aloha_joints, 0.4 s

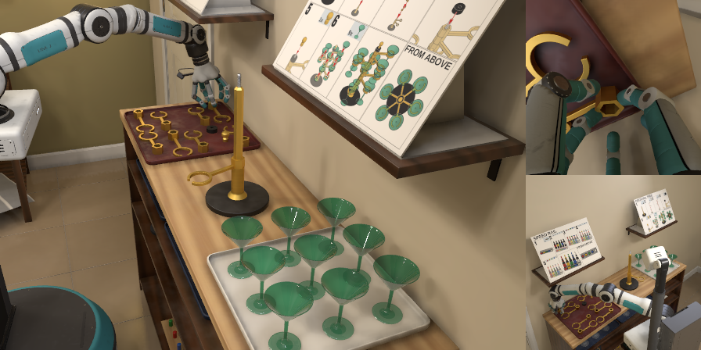R joints -37 70 40 -14 60 32, 726 428 894, 28 -6 -96, 95 19 26, 69, tips 0 -39 146, 20 -7 148, 26 36 146, -26 36 147, -21 -7 149. Torso joints 683. Base. Camera 468 -1360 1587, 22 85 -49, 97 -23 4
[-0.637, 1.218, 0.691, -0.244, 1.050, 0.555, 0.44, 0.000, -0.039, 0.146, 0.020, -0.007, 0.148, 0.026, 0.036, 0.146, -0.026, 0.036, 0.147, -0.021, -0.007, 0.149, 0.683, 0.000, 0.000, 0.000]

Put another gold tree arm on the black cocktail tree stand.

[-0.641, 1.141, 0.761, -0.245, 1.057, 0.558, 0.44, 0.000, -0.038, 0.146, 0.003, -0.005, 0.139, 0.026, 0.036, 0.147, -0.027, 0.036, 0.146, -0.003, -0.006, 0.140, 0.683, 0.000, 0.000, 0.000]
